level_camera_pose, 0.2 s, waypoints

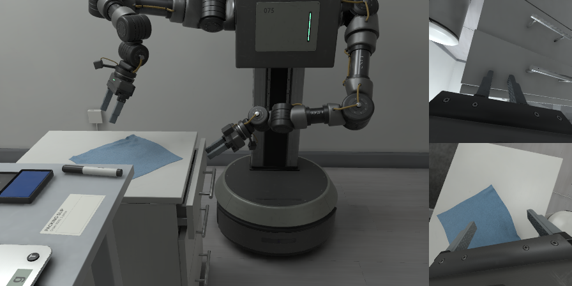R -351 476 1199, -45 87 -22, -45 0 89, 110. L -30 645 1234, -84 53 -14, 16 0 -99, 32. Camera 708, -1 44 90, 100 2 0
R412619550455587478455500589110 L493661559416553486516500401032

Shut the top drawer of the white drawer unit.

L488661559416553487516500401032
